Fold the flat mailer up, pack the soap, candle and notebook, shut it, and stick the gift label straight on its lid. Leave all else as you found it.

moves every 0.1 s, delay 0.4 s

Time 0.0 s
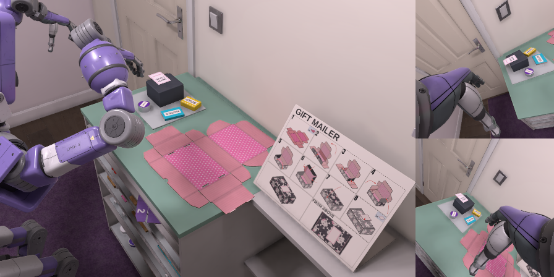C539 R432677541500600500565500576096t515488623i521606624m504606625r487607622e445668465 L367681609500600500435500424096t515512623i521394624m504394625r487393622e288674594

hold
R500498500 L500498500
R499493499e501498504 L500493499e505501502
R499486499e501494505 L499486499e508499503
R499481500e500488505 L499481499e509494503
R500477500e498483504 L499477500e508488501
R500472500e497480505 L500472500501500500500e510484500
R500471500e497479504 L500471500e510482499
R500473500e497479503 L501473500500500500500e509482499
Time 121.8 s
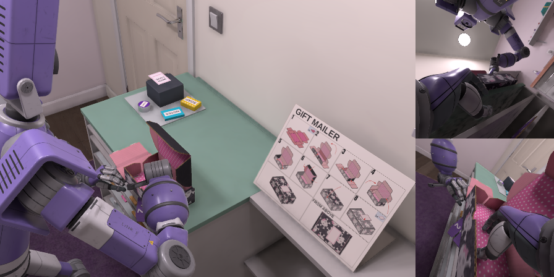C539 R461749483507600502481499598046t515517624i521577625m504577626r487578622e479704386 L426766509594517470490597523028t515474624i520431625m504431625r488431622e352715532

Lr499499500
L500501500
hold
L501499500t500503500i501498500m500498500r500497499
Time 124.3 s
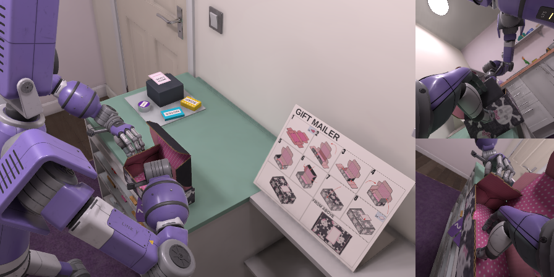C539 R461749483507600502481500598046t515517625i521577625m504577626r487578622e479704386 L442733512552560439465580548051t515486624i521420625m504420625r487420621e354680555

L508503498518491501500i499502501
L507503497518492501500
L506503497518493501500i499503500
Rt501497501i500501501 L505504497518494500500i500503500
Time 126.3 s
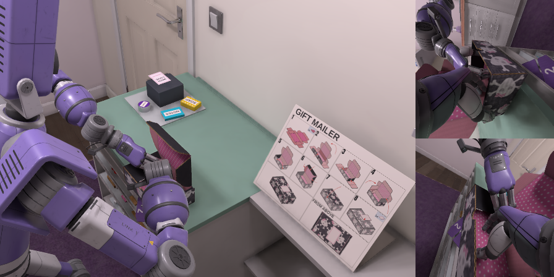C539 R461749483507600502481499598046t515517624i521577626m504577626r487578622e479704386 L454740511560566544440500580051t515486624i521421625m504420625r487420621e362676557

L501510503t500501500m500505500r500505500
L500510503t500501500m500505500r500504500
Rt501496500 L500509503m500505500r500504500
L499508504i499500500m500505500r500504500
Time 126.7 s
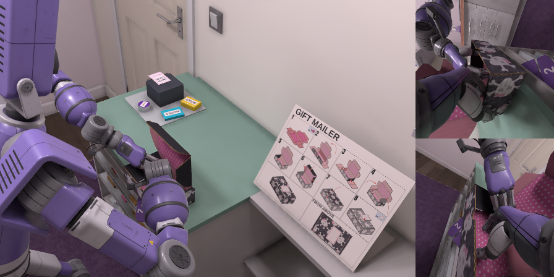C539 R461749483507600502481499598046t515517624i521578625m504577626r487578622e479704386 L454741512560567544440500580047t515484624i521421625m504424625r487424621e362677557

L499506504m500505500r500504500
L499504504t500499500m500501500r500502500
L499503504t501492499i500504500m500502499
L499502504
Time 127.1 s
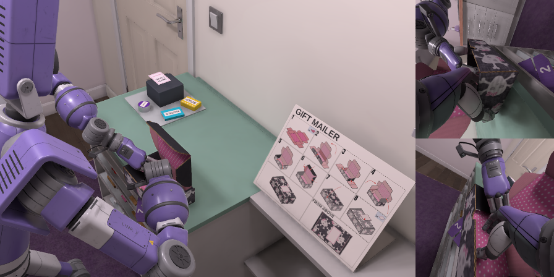C539 R461749483507600502481499598046t515517624i521577625m504577626r487578622e479704386 L454745513560567544441500580045t515485624i521420625m504430625r487429621e362678556

L498501505
Rt501496501 L498500505t500495500i500505500m500504500r500502500
Ri500500501 L498500505t500496500m500505500
L499501504t500495499i500505499m500506499
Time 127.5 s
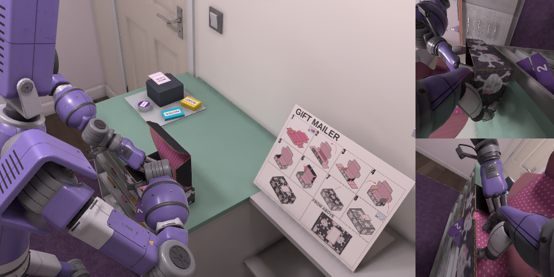C539 R461749483507600502481499598046t515517624i521577625m504577626r487578622e479704386 L453746514560567544441500580039t515480624i521422625m504430625r487431621e360679556

L499500504t500494499i500506499m500507498r500503500
Rt501497501 Lt500493499i500507499m501507498
L499499503t500494499m501507498
L499499503t500494499i500506499m501507498r500502500
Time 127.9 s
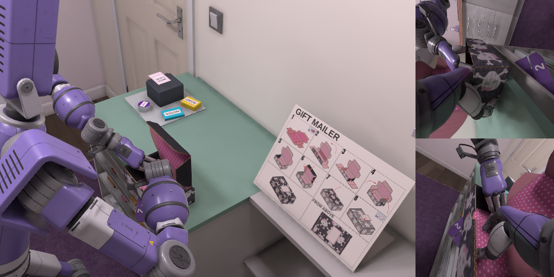C539 R461749483507600502481499598046t515517624i521577625m504577626r487578622e479704386 L452746515560567544441500580031t516474623i521425625m504432626r487433621e359678556

L499498504t500494499i500507499m500508498r500503500
L499498504t500494499i500508499m500509498
L499498503t500493499i500508499m500509498r500502500
L499498503t500492498i500510498m500511497r500502500
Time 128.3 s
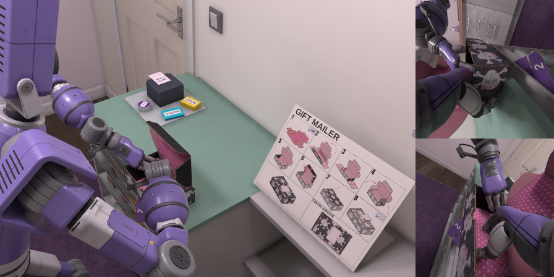C539 R461749483506600502481499598046t515517624i521577626m504577626r487578622e479704386 L452745516560567544441500581021t516467622i521429625m504433626r487435621e358677556

Rt501496501 L499498504t500491497i500512497m500512496r500503500
L499497504t500490496i500513497m500513496
Lt500489496
Lt500489496i499514497m501513496r501503499
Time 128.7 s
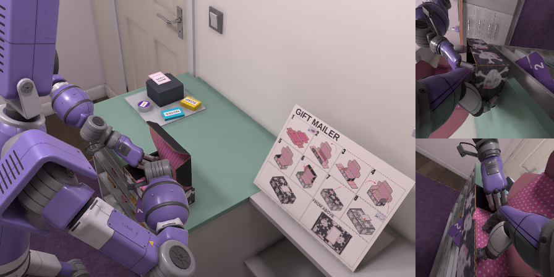C539 R461749483506600502481499598046t515517624i521577626m504577626r487578622e479704386 L451744516560567544441500581017t516464622i521430625m504434626r487438621e357677556

Lt500488495m501513495
Rt501495501i499499500 Lt501487495i499514496m501514495
Lt500489496i500512497m501511496
Rt501494500 L503503500t500496499i500504499m501504499r500501500
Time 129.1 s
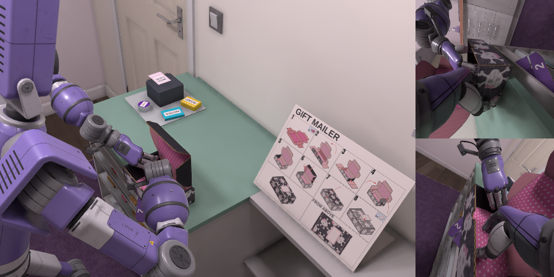C539 R461749483507600502481499598045t515517625i521578626m504577626r487578622e479704386 L451744516560567544441500581015t516463622i521432625m503436627r488440621e357676557

L506506495t500501500i500499500m500499500r500499500
L506506494t500501500i500498500m500498500r500498500
L505505495t501500499i500496500m500497500r500497500
Ri500501500 L504503497t501498499i500497500m500497500r500497500
L502502498500501500500t501498499i500497500m500497500r500497500
Ri501501500 Lt501496499m500497500
